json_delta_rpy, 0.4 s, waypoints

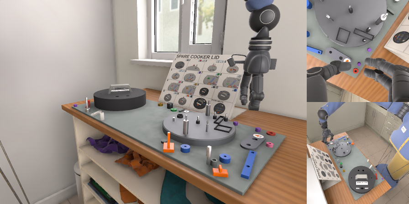R 904 -319 95, 0 2 -100, 70 72 1, 32, tips 0 -28 159, 15 26 160, -15 26 160. Base. Camera 362 -701 278, 43 86 -27, 89 -45 -1

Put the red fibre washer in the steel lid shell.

{"arm": {"position": {"x": 46.7, "y": -50.2, "z": -50.3}, "rotation": {"roll": -0.1, "pitch": -0.9, "yaw": -5.9}, "thumb": {"thumb_x": 0.0, "thumb_y": 0.2, "thumb_z": 0.0}, "index": {"index_x": 0.0, "index_y": 0.5, "index_z": -0.1}, "middle": {"middle_x": 0.0, "middle_y": 0.3, "middle_z": 0.1}}, "base": {"forward": -0.1, "left": 0.2, "turn_left": 0.0}}
